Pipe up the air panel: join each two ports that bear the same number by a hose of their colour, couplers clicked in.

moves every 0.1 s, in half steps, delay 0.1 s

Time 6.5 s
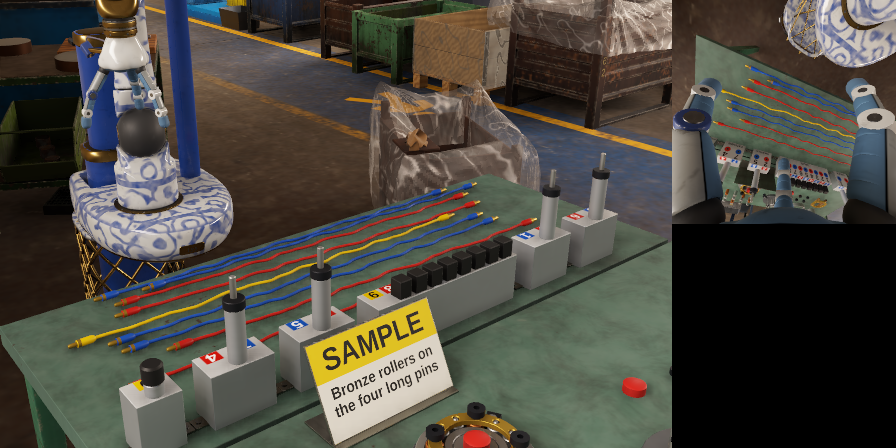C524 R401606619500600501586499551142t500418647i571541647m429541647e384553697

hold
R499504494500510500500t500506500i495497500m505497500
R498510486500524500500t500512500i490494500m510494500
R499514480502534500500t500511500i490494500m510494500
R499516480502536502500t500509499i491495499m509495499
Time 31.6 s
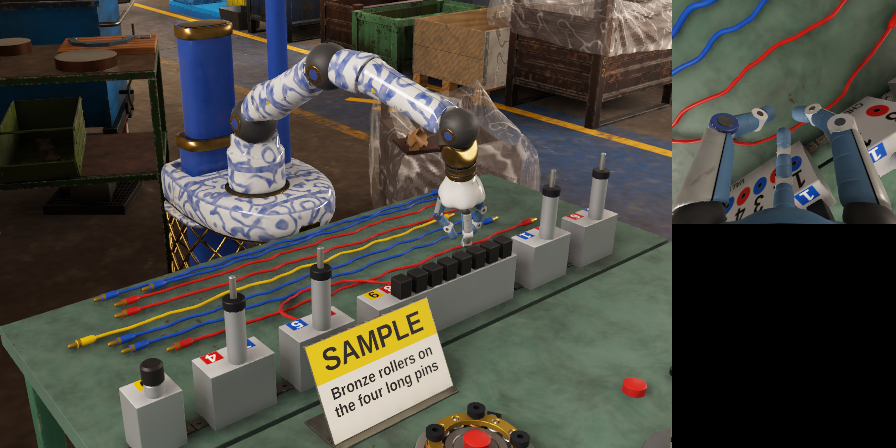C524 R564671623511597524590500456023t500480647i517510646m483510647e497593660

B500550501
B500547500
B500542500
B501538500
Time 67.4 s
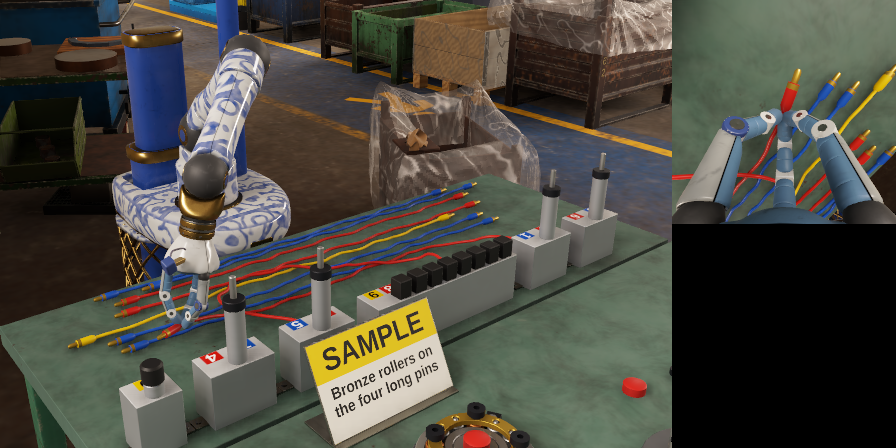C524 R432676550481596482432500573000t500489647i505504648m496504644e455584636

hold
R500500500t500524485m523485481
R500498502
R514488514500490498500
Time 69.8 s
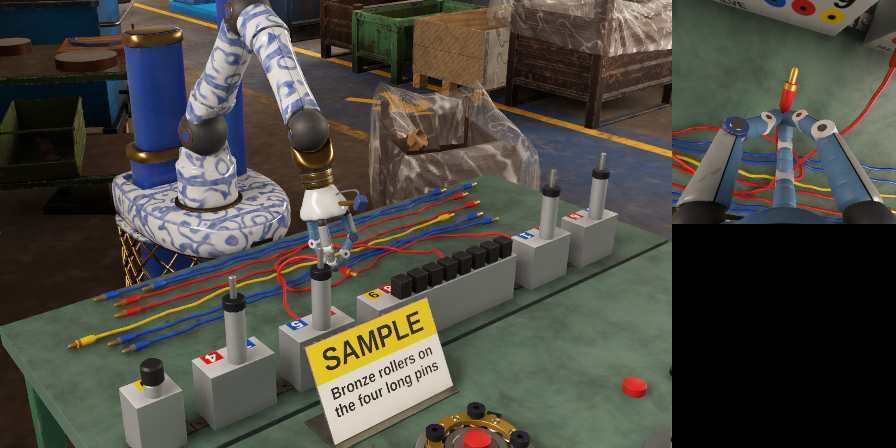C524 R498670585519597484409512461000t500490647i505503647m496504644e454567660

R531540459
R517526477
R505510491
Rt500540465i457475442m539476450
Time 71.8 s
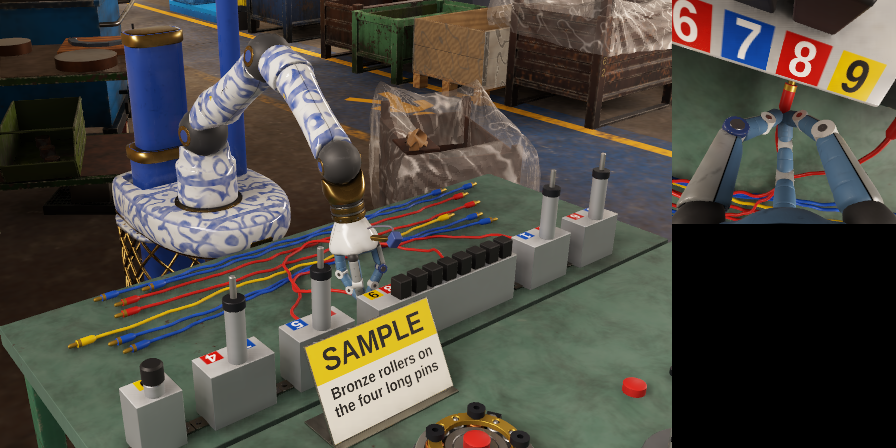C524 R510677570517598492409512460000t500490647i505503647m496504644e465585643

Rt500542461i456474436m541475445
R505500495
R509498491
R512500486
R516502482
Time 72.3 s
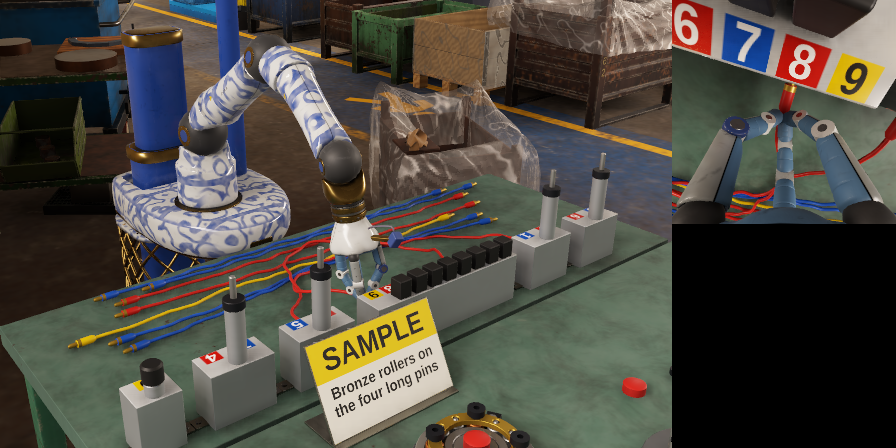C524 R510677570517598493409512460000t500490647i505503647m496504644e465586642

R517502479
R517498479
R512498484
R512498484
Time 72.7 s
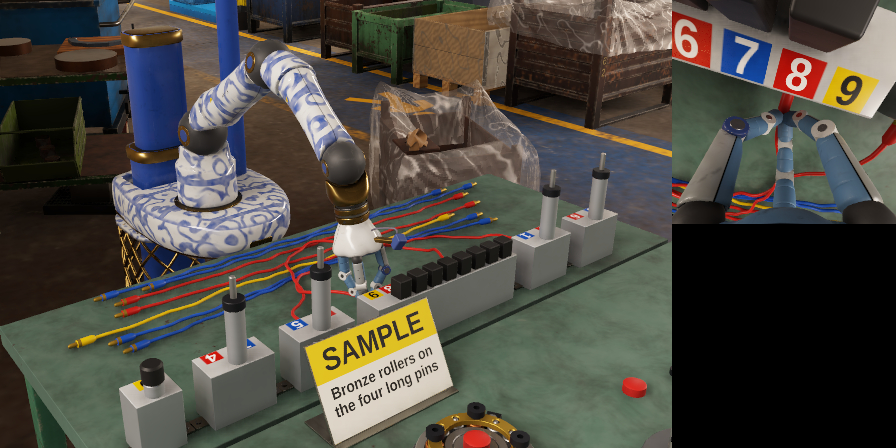C524 R511677569516598493409512460000t500490647i505503647m496504644e466588641

R508496489
R503498495
R500500502
R497498505
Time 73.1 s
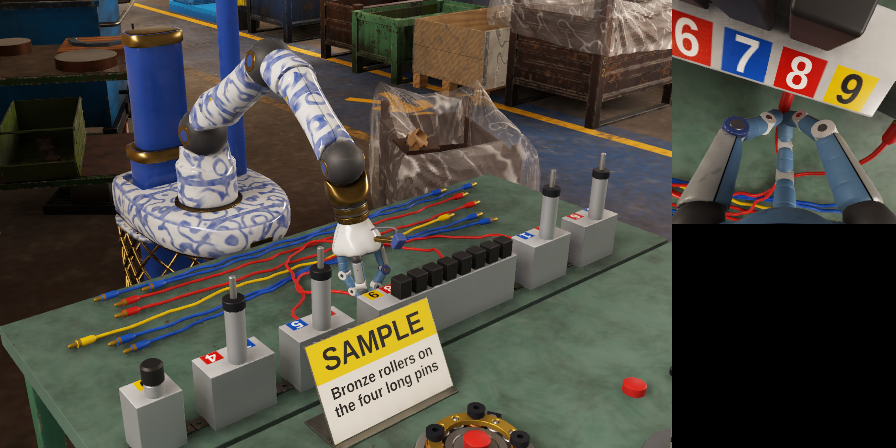C524 R511677569517598493409512460000t500490647i505503647m496504644e466587641

R497498505
R496498503
Rt500541463i457475439m540475447
Rt500541464i457475441m540475449
Rt500542462i456475437m541475445
Rt500540464i458475441m540476449
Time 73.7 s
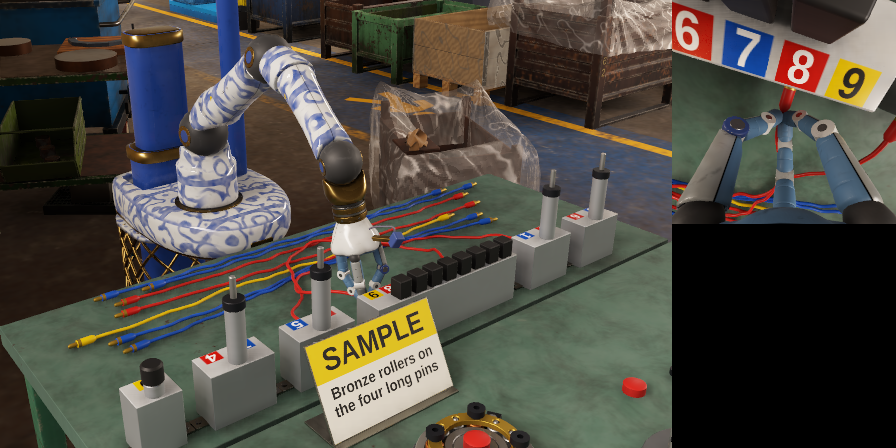C524 R510677570517598492409513460000t500490647i505503647m496504644e465585642

Rt500527479i469482466m528482472
Rt500504495i496497492m503497495
Rt500491499i512507499m488505502
Rt500490500i513508500m486507503
Rt500490502i512508502m483507505
Rt500496501i505504501m487506503
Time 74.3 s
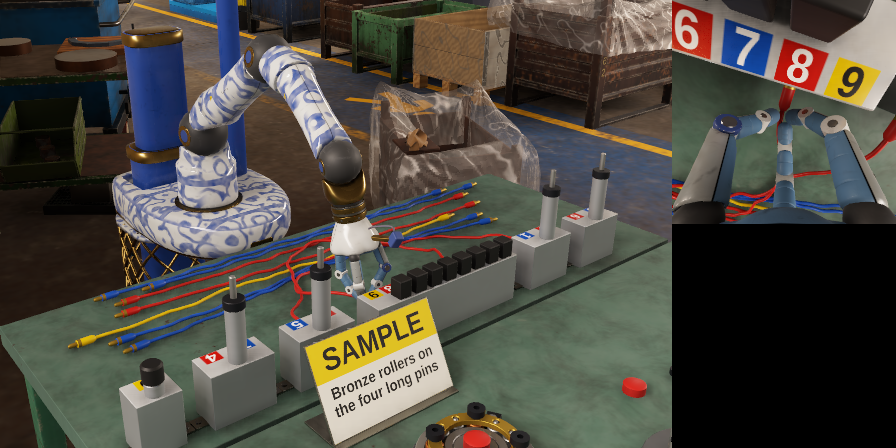C524 R510677570517598492409513460007t500486645i510505645m493506643e465585642

Rt500500501i501501501m490504503
Rt500502500m493502502
hold
R498488502m498500501
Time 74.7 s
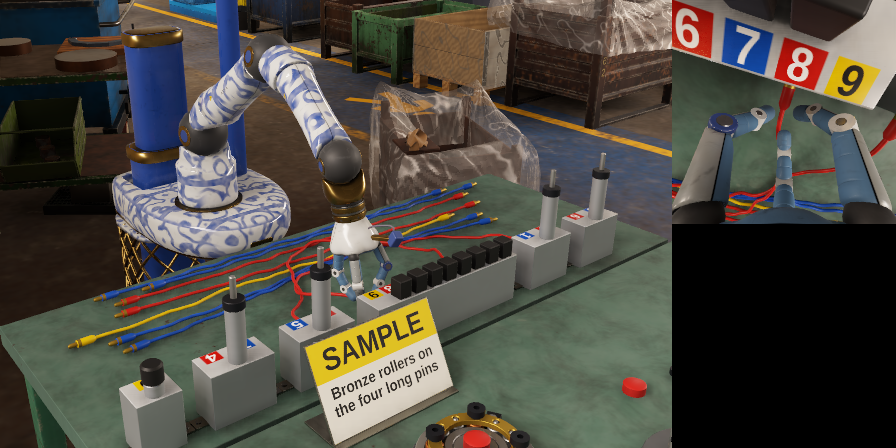C524 R510676570517598492409513460027t500480647i518510647m479512647e465585642

R495462507m499499501
R488438518500504502500m501498500
R476424532498512502500m504498499
R462426542498520500500m505498499
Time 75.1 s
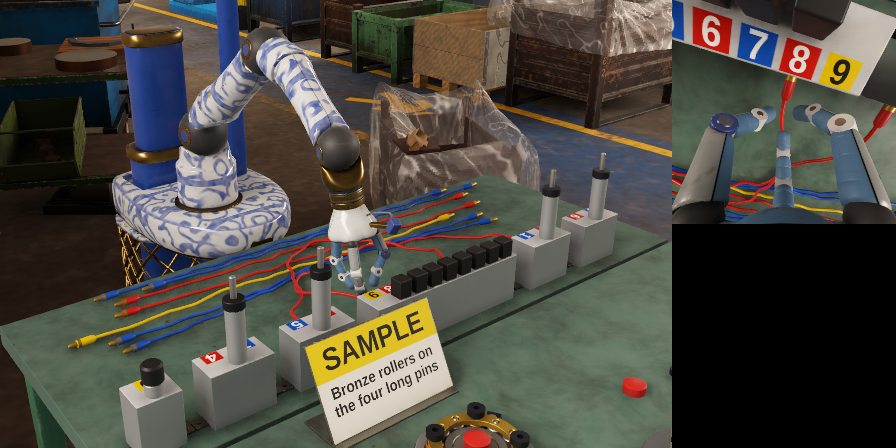C524 R509669572517598492409512461027t500480647i517510647m477512648e464581646

R444442546498530502500m504499499
R428466535497534505500m503499499
R415488512497536505500
R406506491497536505500
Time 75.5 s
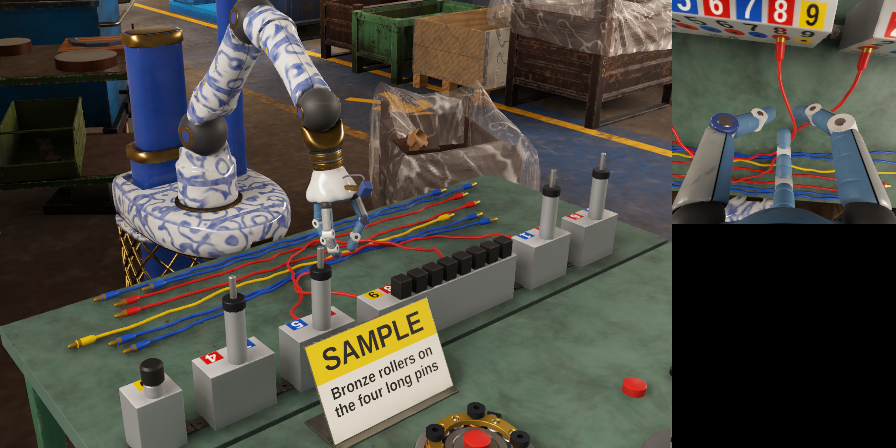C524 R497657580513598486403510480024t500480647i517510647m482510647e456568659

R408516477497536505500
R409518473497536505500
R409520473497536505500
R409520473497536505500
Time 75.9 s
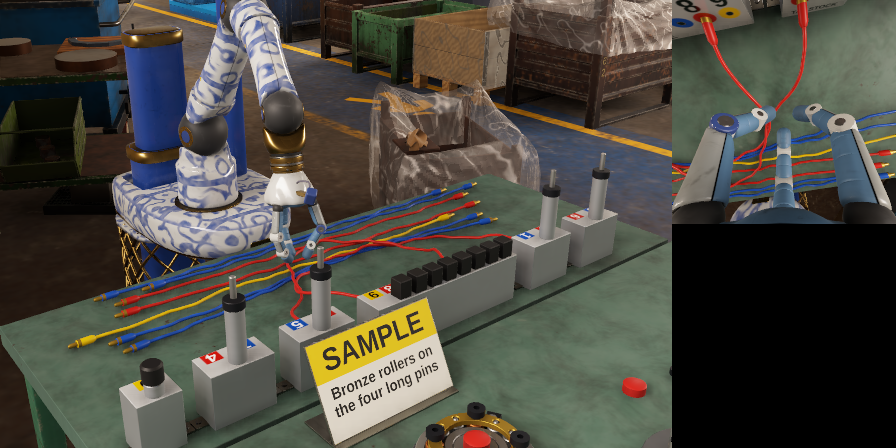C524 R477659576506598481401508507024t500480647i517510647m483510647e452566660

R411520470497536505500
R411520470499536506500
R411520470499536506500
R411520472497536507500
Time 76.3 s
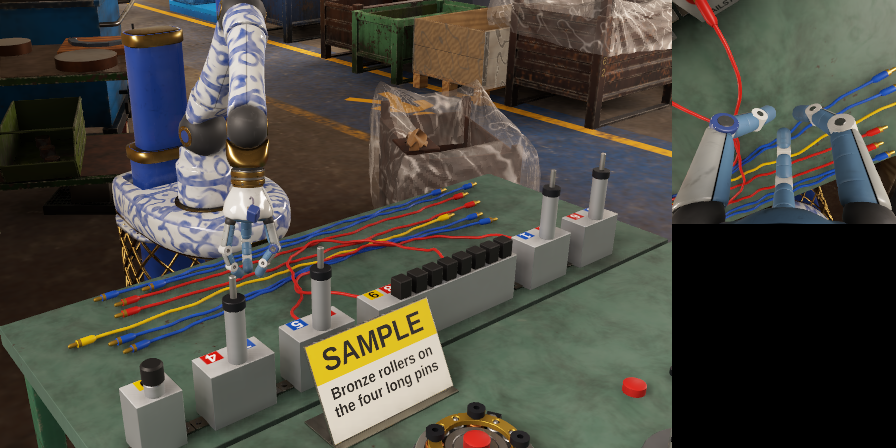C524 R456664570497598479406505534024t500480647i517510647m483510647e451567656

R411522472497536507500
R411524472499536506500
R415530472499534504500
R424536475499530504500
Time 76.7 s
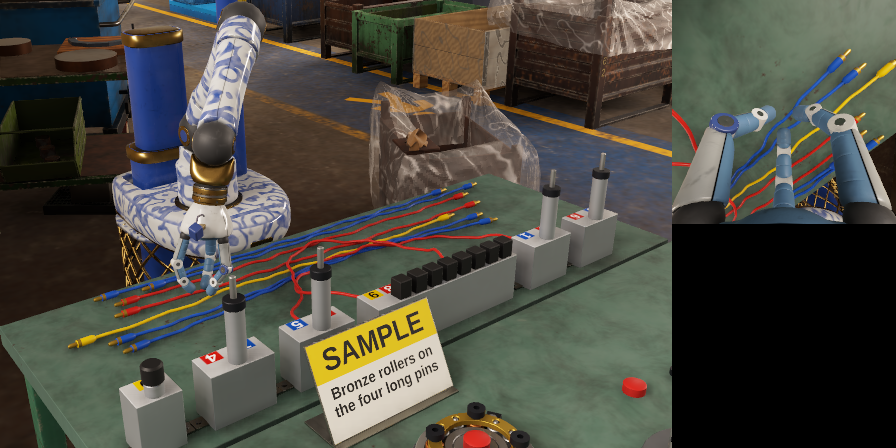C524 R439668564489597479417502556024t500480647i517510647m483510647e452572649

R436538479499522504500
R458530486498514502500
R479514495500506502500
hold
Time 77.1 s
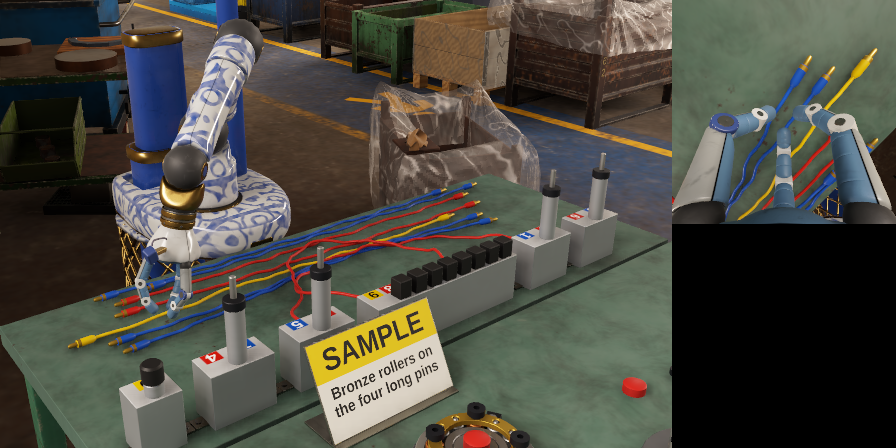C524 R422676559482597482431500572024t500480647i517510647m483510647e451578640

hold
R502500500
hold
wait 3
R493510491500502500500
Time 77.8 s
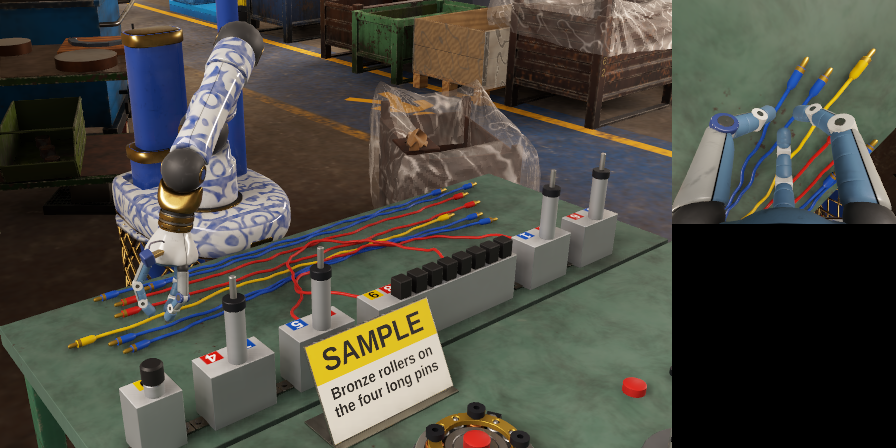C524 R422677559481597483431500573024t500480647i517510647m483510647e451579640

R483524482500504500500
R479536479500504500500
R483542482498504500500
R491540491
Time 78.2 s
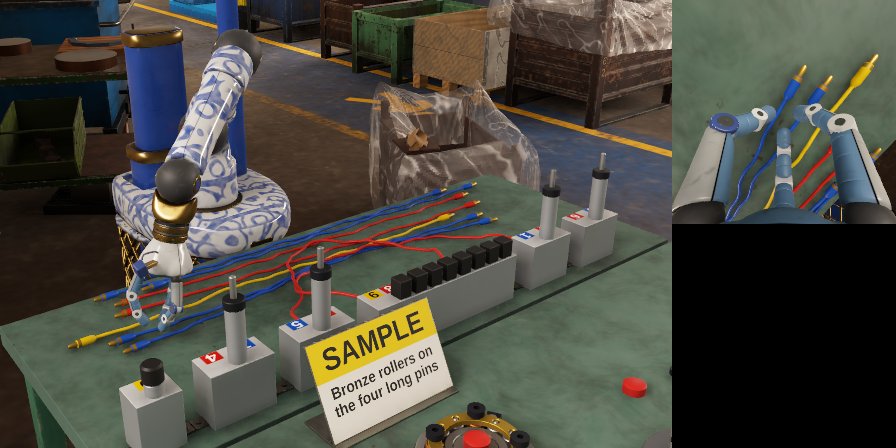C524 R419682556481597483433499574024t500480647i517510647m483510647e450583635

R496528499
R500514500
R500508500
Rm496502503
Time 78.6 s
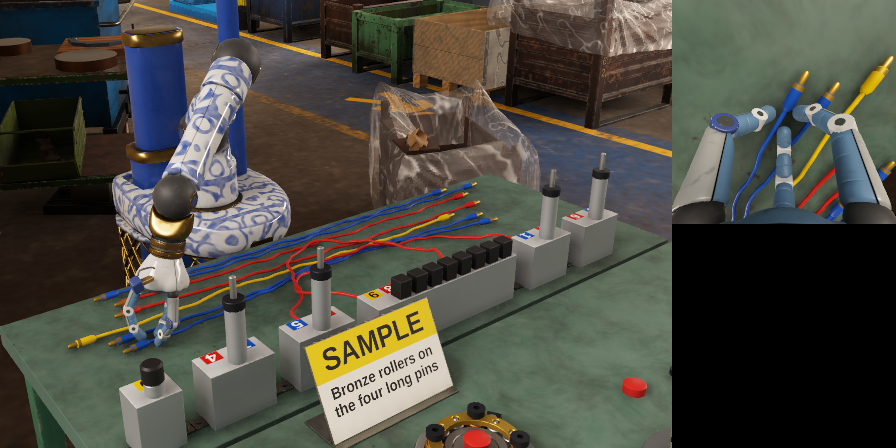C524 R417687555480597483434500575021t500480647i517510647m486508645e450586632

Rm494502503
Rt500503500i497498500m497501503
R500508500t500505500i495497500m500500503
R500510498t500505500m500500502
Rt500505500i495497500m500499502
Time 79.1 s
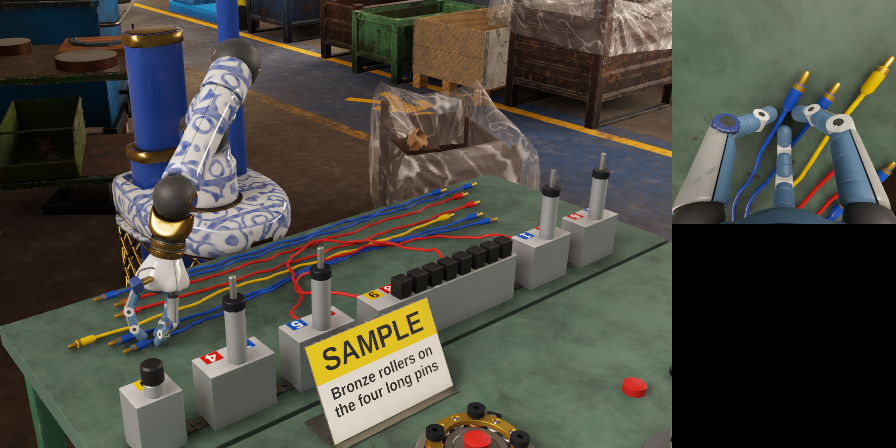C524 R417687555481597483434500575018t500482647i516510647m487508644e450586632

R498512500t500504500i495497500m500499502
Rt500504500i495497499m500499502
Rt500505500i495497500m501498502
Ri495497500m501498502
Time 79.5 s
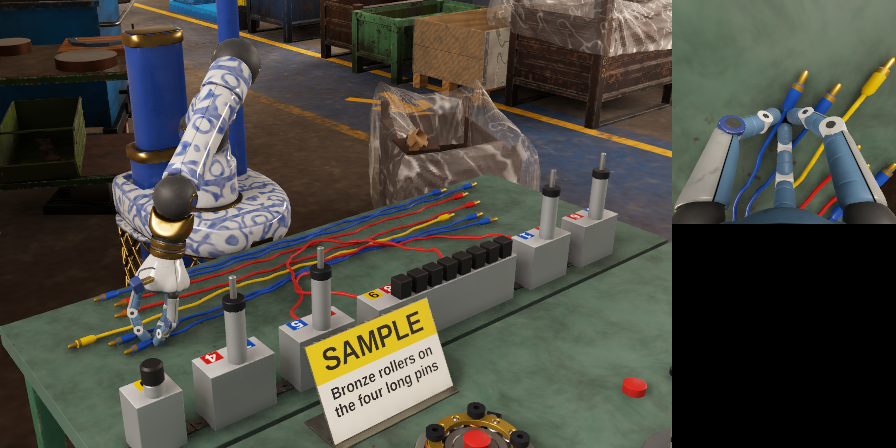C524 R418687554481596482434501575009t500487647i511506647m491507645e450586632

Rt500506500i495497500m502497501
Rt500503499i494496499m501498501
Ri493495498m498499500
Rt500512494i487492492m509493494
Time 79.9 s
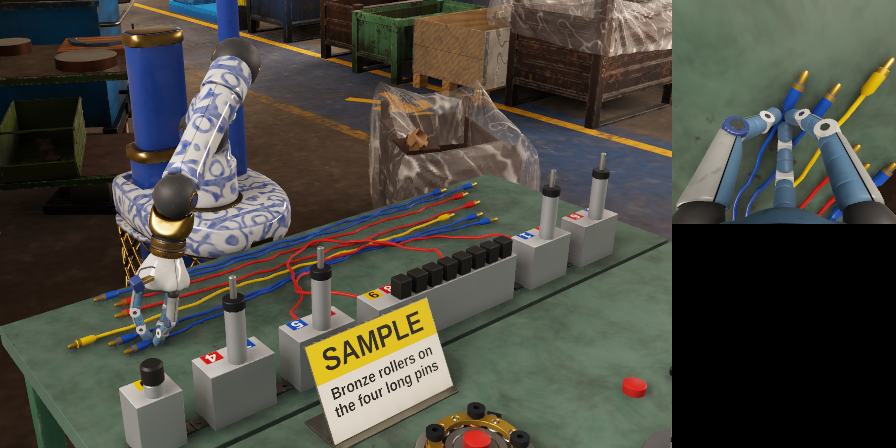C524 R418687554481596482434501575005t500488648i507505649m492506647e450585632

R498512500t500529482i468481470m529482475
R498502500t500542466i457475444m541475451
R498488502t500544460i454473434m539475445
R502468500m538475447
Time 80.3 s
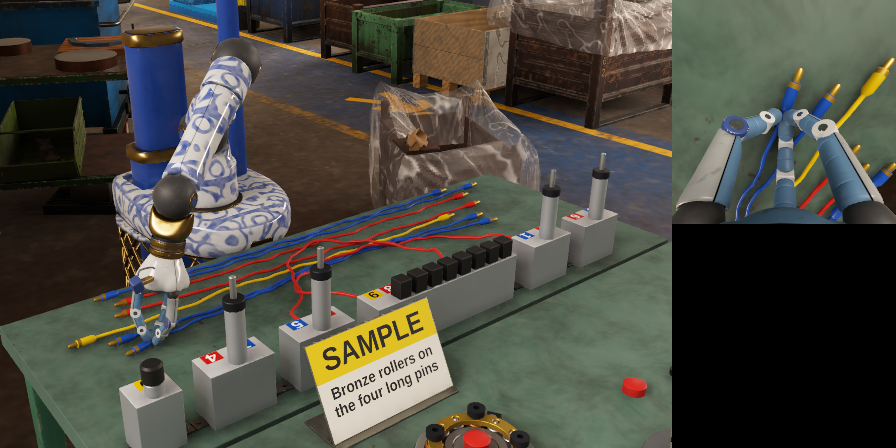C524 R418687554481596482434501575000t500488647i506504648m498504644e450585632

R508452499t500540466i456475443m536476455e494480515
R512452496t500536472i459476453m532478464
R513458494t500532478i464479463m528481473
R510476497t500526484i469482472m522484481
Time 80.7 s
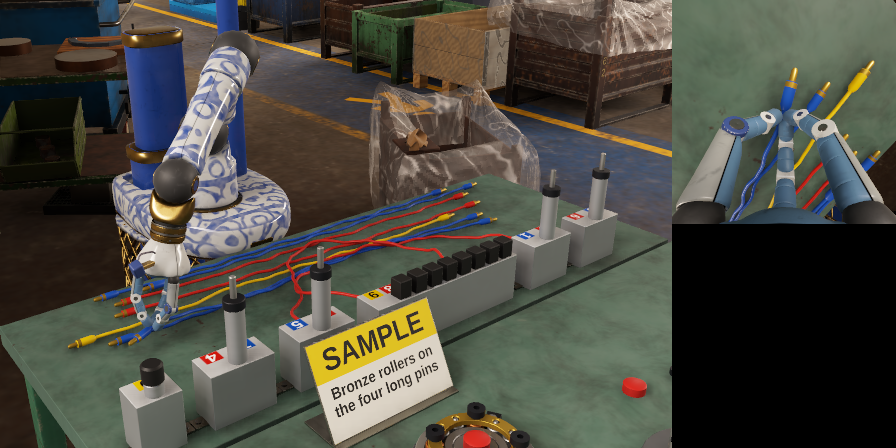C524 R419680554480596482434500575000t500489647i506504648m498504643e450582635

Rt500525485i471483475m520485483
hold
hold
R515486504500486500500
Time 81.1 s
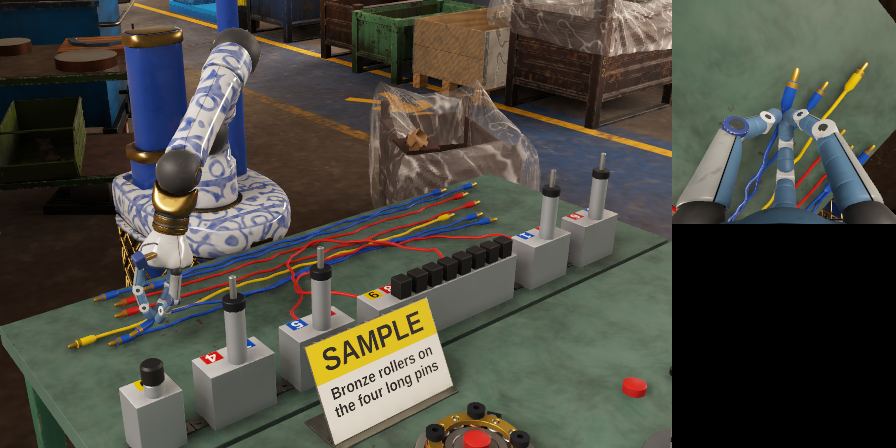C524 R420676553480596483434500575000t500489647i506504648m498504644e450581636

R527474508498472500500
R534470511496466501500
R534472509496466501500
R538476509498466498500t500529481i466480468m525483477
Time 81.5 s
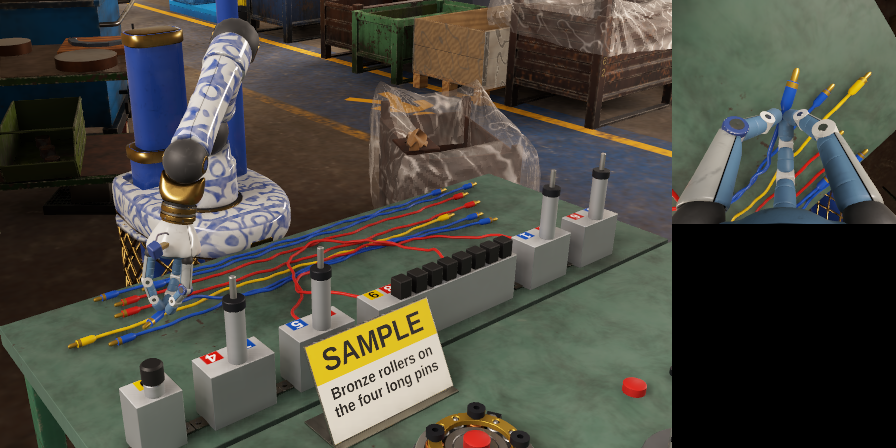C524 R424672554483596479424501565000t500489647i506504648m498504644e449576641

R540480510498466498500t500533476i462478460m529480470
R540484512498464498500t500537472i459476453m532478464
R540486510498466498500t500540467i457475445m535477457
R542490510498466498500t500542463i455474438m537475451
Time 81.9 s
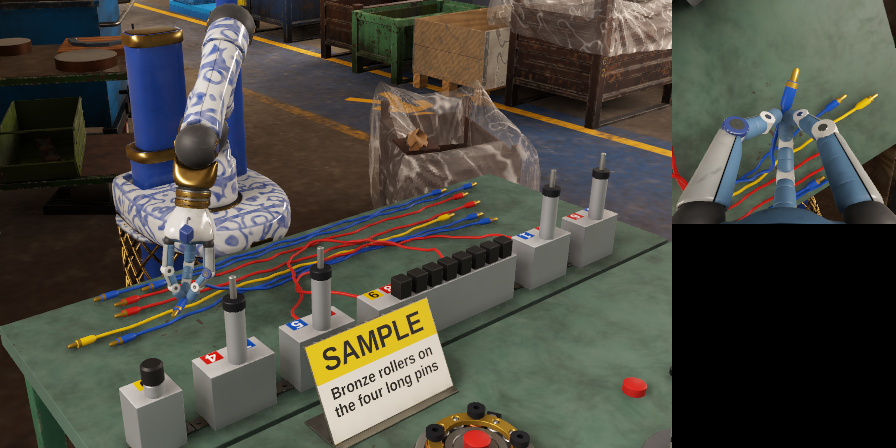C524 R434667557491596472408503539000t500489647i506504648m498504644e446571647

R544494510498466498500t500543460i454473434m538475447
R542498510498466498500
R542500508498466498500
R544500508497466496500
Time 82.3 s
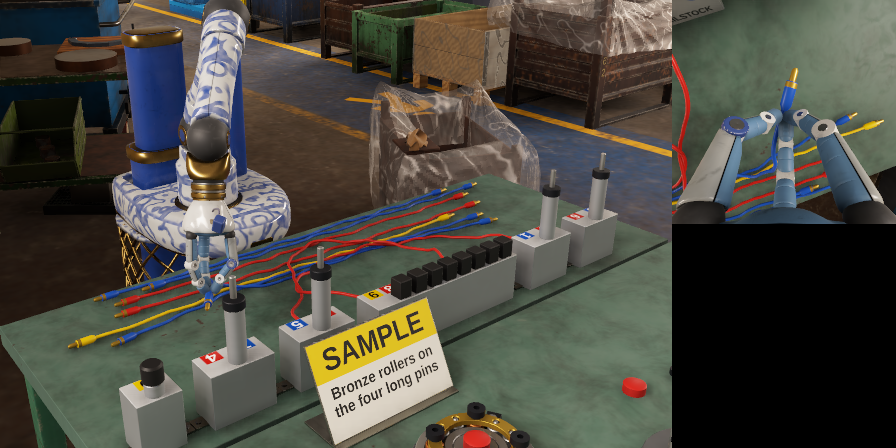C524 R444665559499595469401504514000t500489647i506504648m498504643e444568650

R543502504497466496500
R542506498498466498500
R541508490497466496500
R536512483497466496500t500540466i456475443m536476455
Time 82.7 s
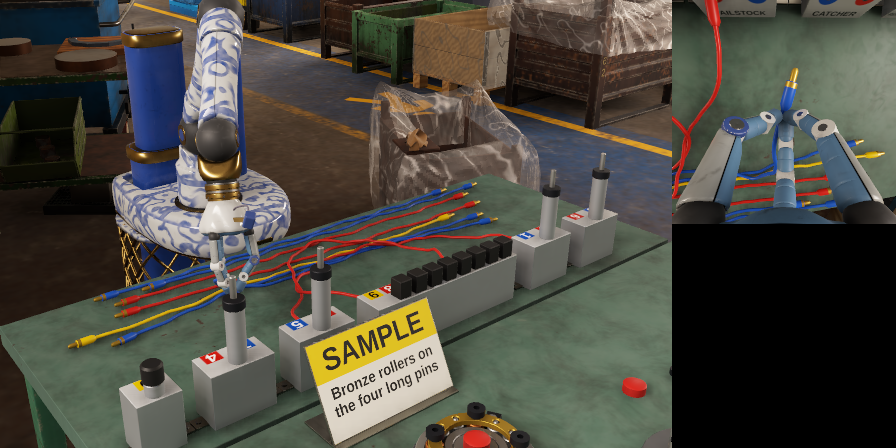C524 R454666560509594468401505487000t500489647i506504648m498504643e442567650

R531518475497466496500t500536472i459476453m532478464
R530524467497468496500t500532478i464479463m528481473
R527532466499474496500t500529481i466480468m525483477
R526536468500486498500t500533477i463478461m529480471
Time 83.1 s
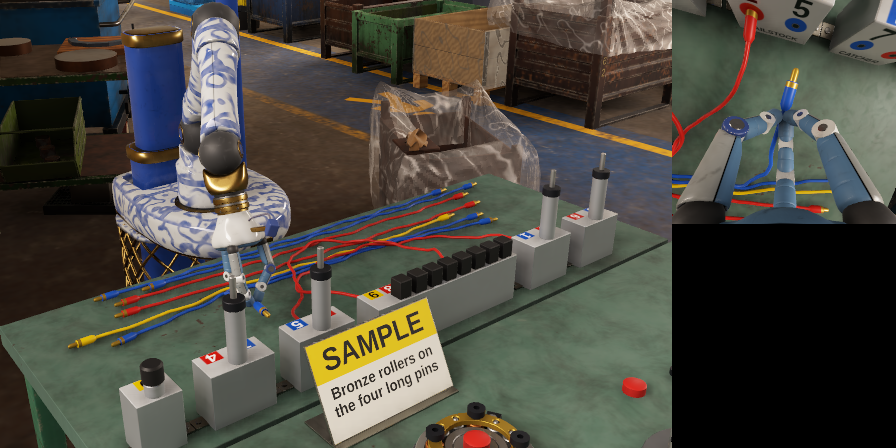C524 R461670554519593470408507462000t500489647i506504648m497504644e439571643

R522534471t500536472i459476453m532478464
R514520484t500539467i457475445m535477457
R503506495t500539468i457475446
R500500500t500535474i460477456m531479466
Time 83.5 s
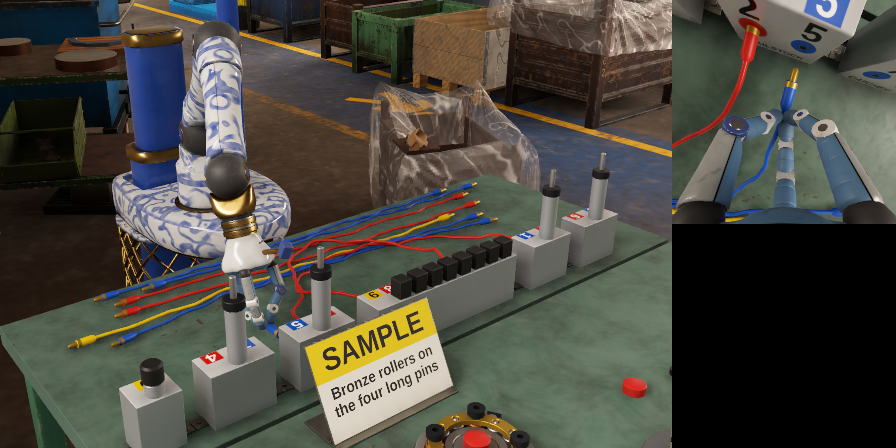C524 R466677548522593472410508457000t500489647i506504648m497504644e441578636

Rt500530480i465479466m526482475
Rt500525485i471483474m521485482
R503500493500502500500m520485483
R510500486500504498500t500525485
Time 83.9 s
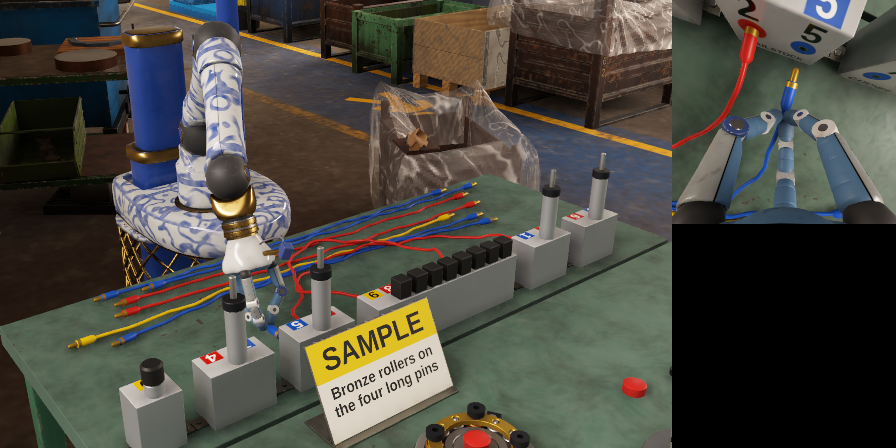C524 R466677548522593471410508457000t500489647i506504648m497505644e441578636

R514502484500504498500
R512500486
R510500488
R508498489
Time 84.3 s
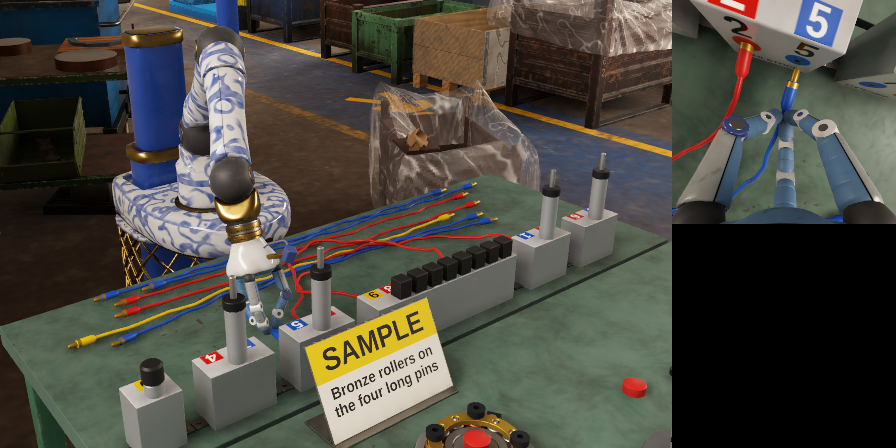C524 R469677545522593471409509459000t500489647i506504648m497505644e443580634

R508498489
R508500489
R509500491
R509500491t500529481i466480468m525482477
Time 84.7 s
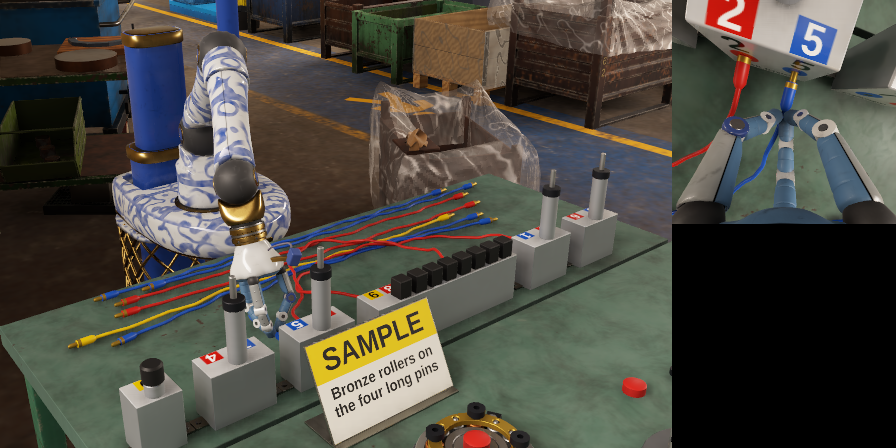C524 R470677543522593471409509459000t500489647i506504648m497505644e444582633

Rt500533477i463478461m529480471
R505500495t500536472i459476453m532478464
Rt500539468i457474445m535476457
Rt500542463i455473438m538475450
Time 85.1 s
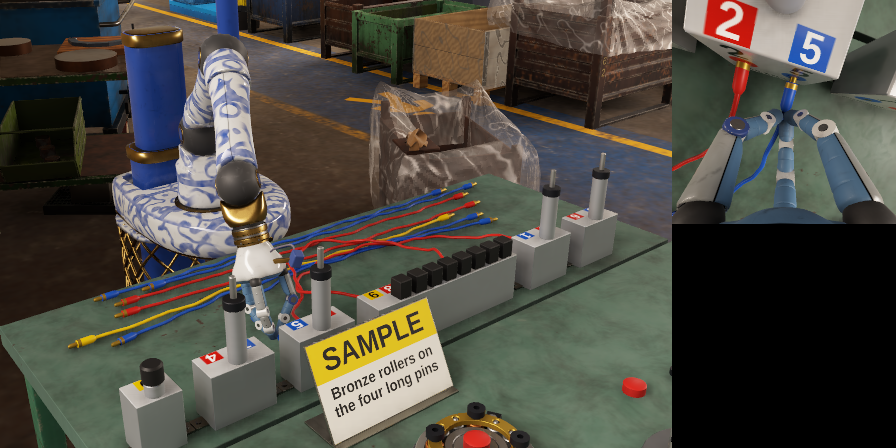C524 R471677542522593471409509459000t500490647i506504648m497505644e444583632

Rt500543461i455473434m539474447
R507500493
R512500486
R516500482
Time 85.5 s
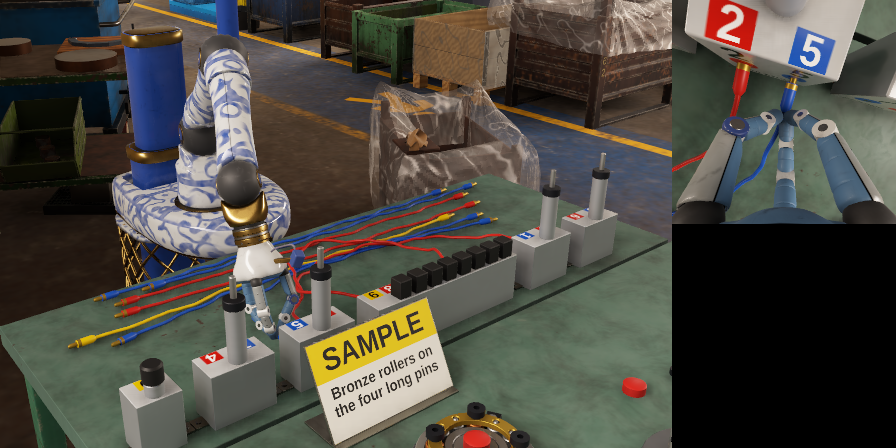C524 R472677542522593471409509459000t500490647i506504648m497505643e445584632

R521502479
R521500479
R516500486
R516500486
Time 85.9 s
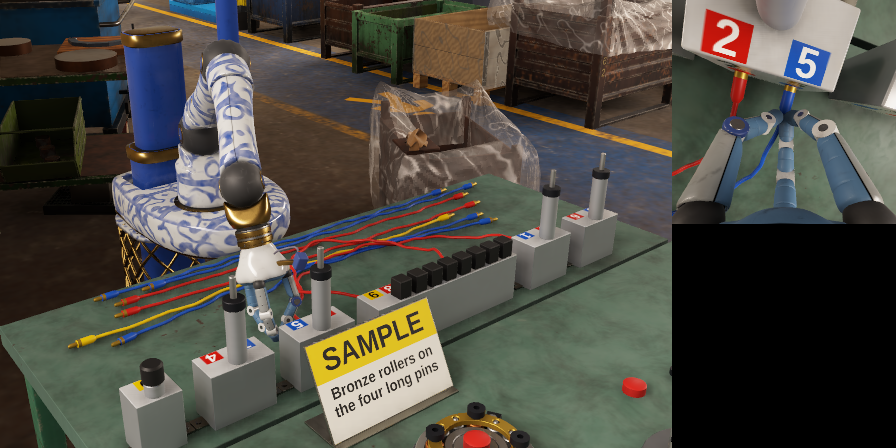C524 R473677540521594472409508459000t500490647i506504648m497505643e446586630

R516498486
R509498493
R502500502
R497500505
R497498505
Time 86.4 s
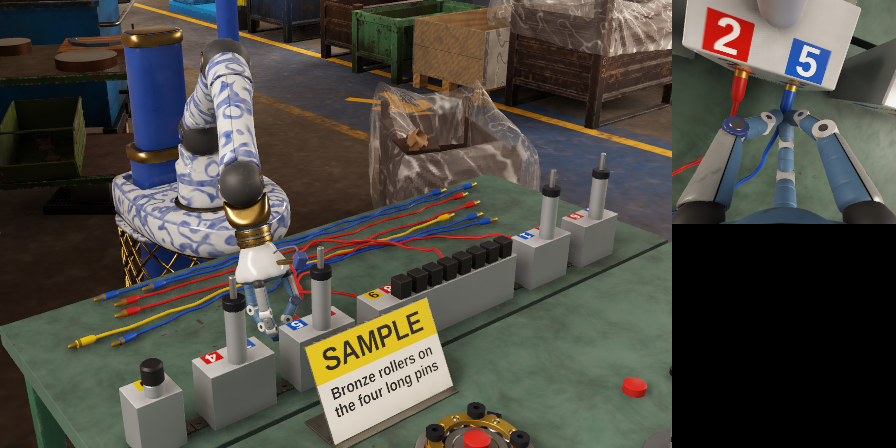C524 R472677541522593471409508459000t500490647i506504648m497505643e445585631

R496498503
R498498502
hold
hold
Rt500540465i456474440m537476452
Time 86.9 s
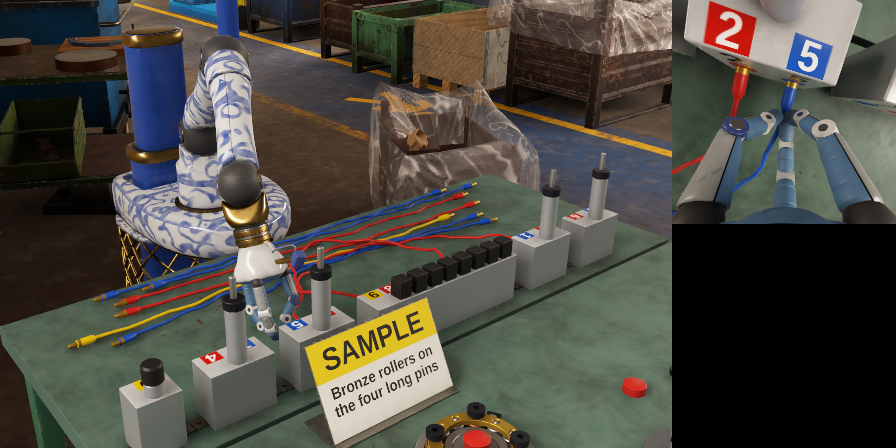C524 R472677541522593471409509459000t500490647i506504648m498505643e445584632

Rt500525481i470482468m523483476
Rt500502496i497498493m498498498
Rt500491499i511505498m486505503
Rt500490500i512506499m483506504
Rt500490502i510507501m482507506
Rt500497501i504503501m486505504
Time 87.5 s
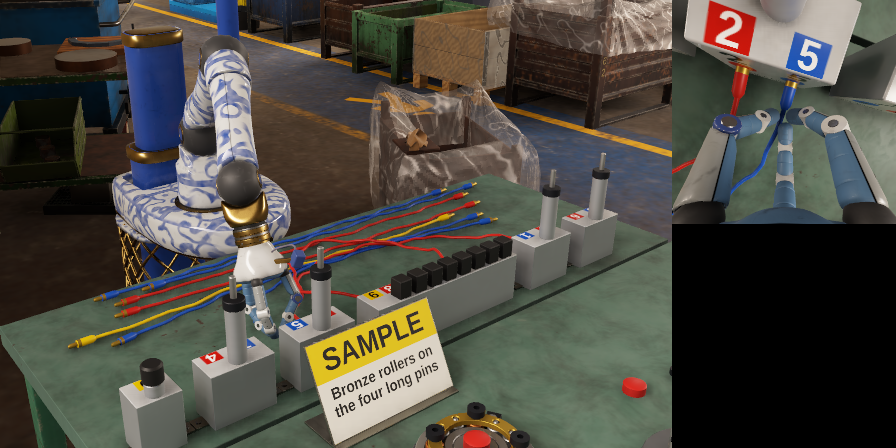C524 R472677541522593471409509459008t500485645i511505645m493506643e445584632

Rm491503502
Rm497501501
Rt500501500m504499499
R498486502m506498499
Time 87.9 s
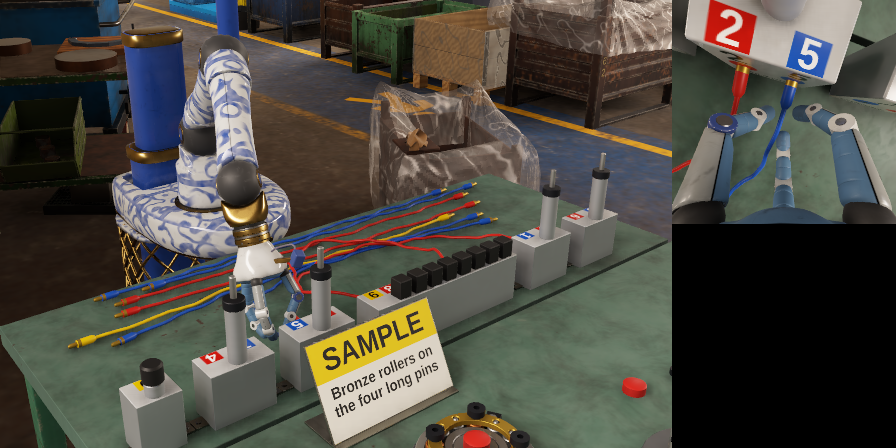C524 R472677541522593471409509459028t500480647i517510646m477512648e445584632

R495460507
R486436518500498500500
R473422534500492502500
R469424553502484502500
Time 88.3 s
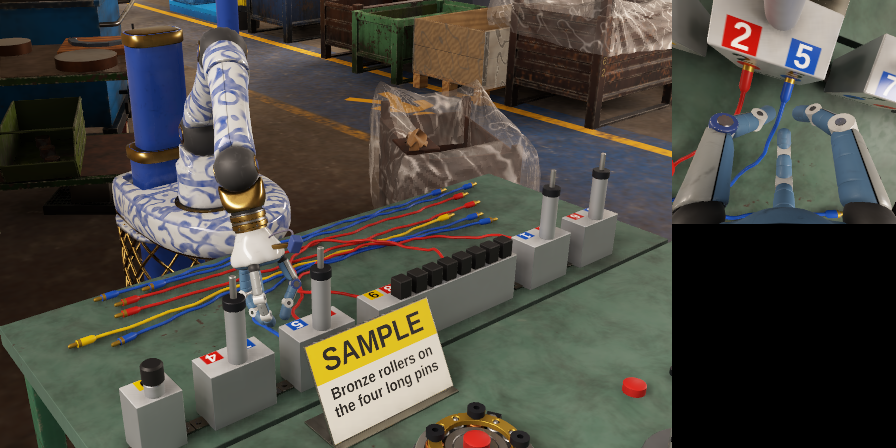C524 R471671542522593471409509459024t500480647i517510646m482511647e443579635

R478442574502478502500
R500464585502474502500
R535486586503474504500
R561502584503474504500
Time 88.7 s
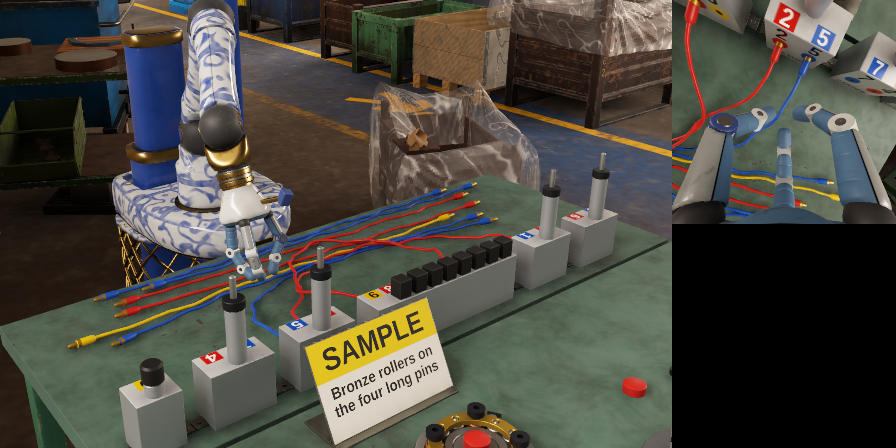C524 R466656558526593474417508445024t500480647i517510646m482510647e437567648

R570508581503472504500
R572510579502472502500
R572510579502474502500
R572510579500474502500
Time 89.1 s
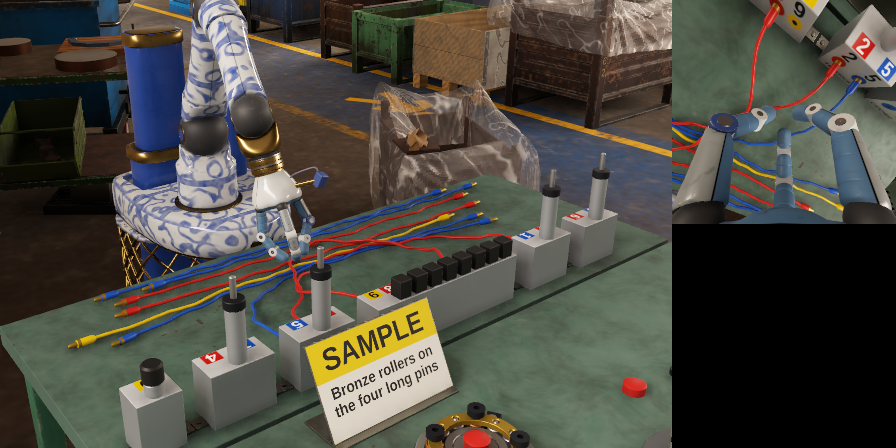C524 R479657574527594480428506431024t500480647i517510646m482510647e439563657

R572510577500474502500
R574510576502474502500
R572510577502474502500
R572510577500474502500
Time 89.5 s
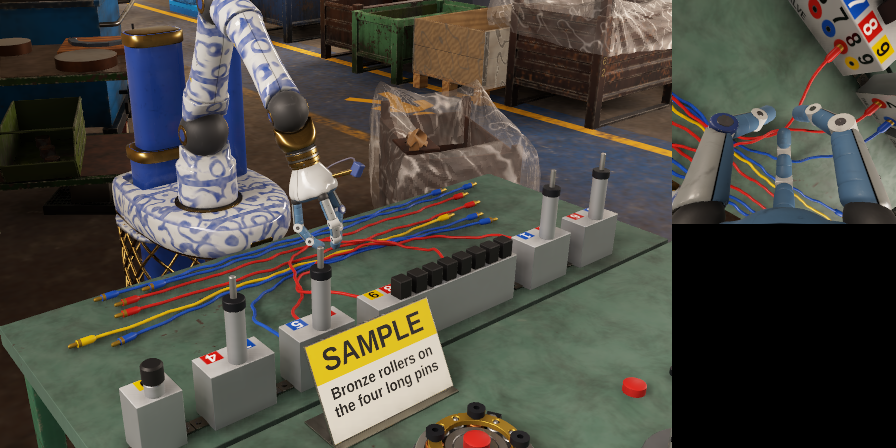C524 R497660594529595486445505417024t500480647i517510646m482510647e441561663

R572510577500474502500
R572510577500474502500
R572510577500474502500
R572510579500474502500
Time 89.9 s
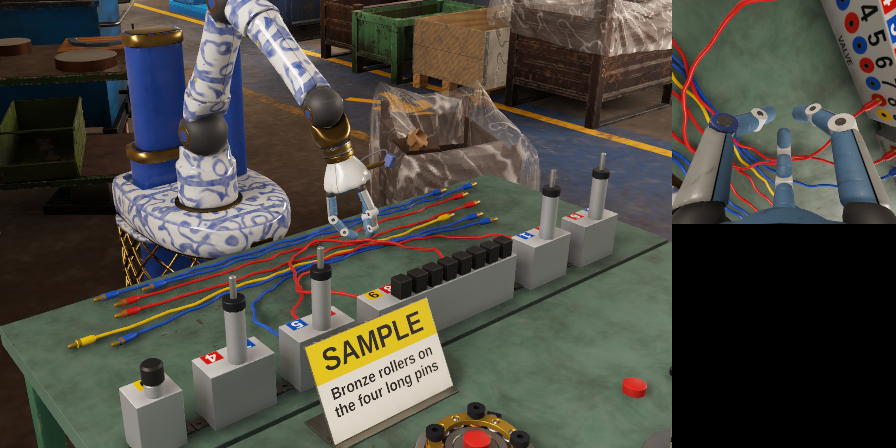C524 R511662609530595491460504408024t500480647i517510646m482510647e446561667

R572510579500474502500
R572510577500474500500
R574510576500474500500
R572510577498474502500
